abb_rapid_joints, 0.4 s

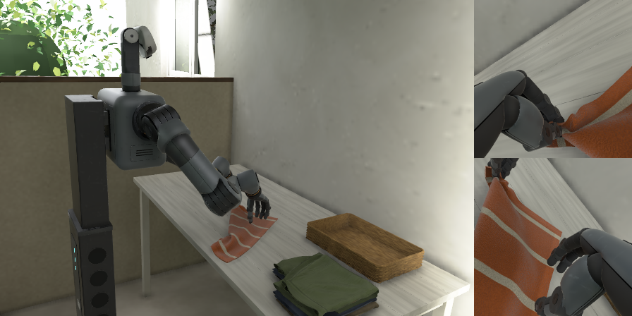R joints 21 47 -55 108 22 -51 40, 523 -115 883, -2 -1 -100, 90 44 -2, 50, tips 17 14 124, 27 80 125, 6 80 125, -16 80 121. L joints 31 37 -63 87 8 -66 88, 595 160 848, 0 0 -100, -94 -35 0, 0, tips 14 -36 123, 23 -47 124, 6 -52 127, -13 -47 121. Torso joints 782. Base. Camera -340 -1333 1548, 51 82 -27, 85 -52 4
T_ROB_R: MoveAbsJ [21.3,47.1,-55.2,107.9,22.0,-50.6,39.5], vmax, fine, tool0;
T_ROB_R: g_MoveTo 49.7;
T_ROB_R: Set_thumb [17.0,13.6,123.6];
T_ROB_R: Set_index [26.5,79.8,124.8];
T_ROB_R: Set_middle [5.6,79.9,125.0];
T_ROB_R: Set_ring [-15.6,80.3,120.8];
T_ROB_L: MoveAbsJ [31.1,37.2,-62.6,87.3,7.8,-66.3,88.0], vmax, fine, tool0;
T_ROB_L: g_MoveTo 0.0;
T_ROB_L: Set_thumb [14.2,-36.0,123.0];
T_ROB_L: Set_index [23.5,-47.4,123.9];
T_ROB_L: Set_middle [5.6,-52.0,127.1];
T_ROB_L: Set_ring [-12.6,-47.1,121.0];
Set_torso [781.5];
Set_base [0.0,0.0,0.0];

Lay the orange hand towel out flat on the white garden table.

T_ROB_R: MoveAbsJ [33.8,35.1,-57.8,89.4,28.7,-49.0,33.4], vmax, fine, tool0;
T_ROB_R: g_MoveTo 50.2;
T_ROB_R: Set_thumb [17.1,13.5,123.6];
T_ROB_R: Set_index [26.6,79.7,124.8];
T_ROB_R: Set_middle [5.6,79.9,125.1];
T_ROB_R: Set_ring [-15.2,80.5,120.8];
T_ROB_L: MoveAbsJ [31.1,37.2,-62.6,87.3,7.9,-66.3,88.0], vmax, fine, tool0;
T_ROB_L: Set_thumb [21.8,-72.5,104.4];
T_ROB_L: Set_index [21.6,-26.2,112.5];
T_ROB_L: Set_middle [5.6,-35.5,117.6];
T_ROB_L: Set_ring [-12.1,-47.0,121.0];
